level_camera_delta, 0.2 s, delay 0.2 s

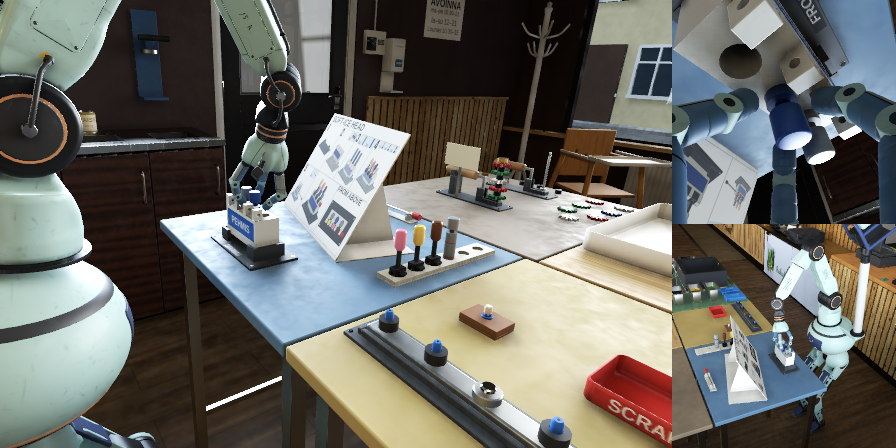R -158 262 898, -24 92 30, -82 -36 45, 40, tips 0 -28 146, 26 14 146, -24 14 146. Base. Camera 378, 1 33 94, 100 -4 0

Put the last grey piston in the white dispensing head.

R503474496500500500502t500499500i499500500m498501500
